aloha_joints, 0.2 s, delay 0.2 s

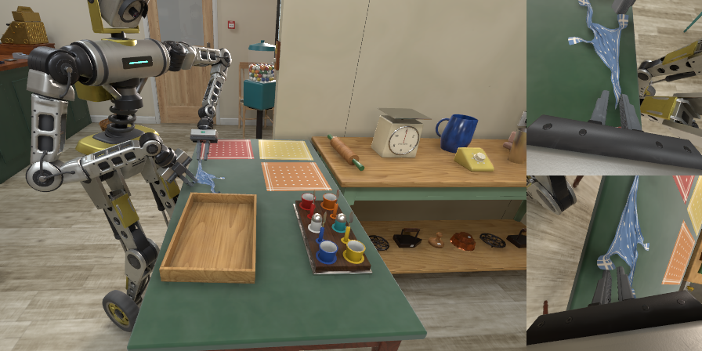R joints -3 22 -46 124 -160 69 -105, 287 9 30, 29 53 -80, 29 75 60, 12. L joints 59 86 -131 134 -14 -12 42, 185 200 29, 27 -58 -77, -93 -37 -5, 21. Torso joints 428. Base. Camera 909 -700 543, -38 80 -46, 89 45 4
[1.028, 1.505, -2.290, 2.341, -0.243, -0.201, 0.727, 0.19, -0.050, 0.386, -0.799, 2.164, -2.799, 1.205, -1.841, 0.11, 0.428, 0.000, 0.000, 0.000]

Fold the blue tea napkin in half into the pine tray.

[0.964, 1.639, -2.173, 2.392, 0.288, -0.148, 0.168, 0.22, -0.066, 0.414, -0.759, 2.255, -2.771, 1.270, -1.839, 0.21, 0.428, 0.000, 0.000, 0.000]
